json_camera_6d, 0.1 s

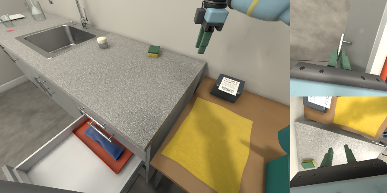R 198 -178 444, -1 68 73, -12 73 -68, 36. L -564 549 565, -6 31 95, 55 -78 29, 12. Base. Head 7 47. Camera 830, 0 -68 -73
{"right": {"position": [0.198, -0.178, 0.444], "rotation": [0.993, 0.093, -0.069, -0.115, 0.728, -0.676], "gripper": 0.036}, "left": {"position": [-0.564, 0.549, 0.565], "rotation": [-0.830, -0.543, 0.126, 0.554, -0.779, 0.292], "gripper": 0.012}, "base": [0.000, 0.000, 0.000], "head": [0.121, 0.821]}

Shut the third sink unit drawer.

{"right": {"position": [0.198, -0.178, 0.444], "rotation": [0.993, 0.093, -0.069, -0.115, 0.727, -0.677], "gripper": 0.036}, "left": {"position": [-0.540, 0.525, 0.589], "rotation": [-0.840, -0.529, 0.123, 0.542, -0.804, 0.244], "gripper": 0.000}, "base": [0.000, 0.000, 0.000], "head": [0.121, 0.824]}
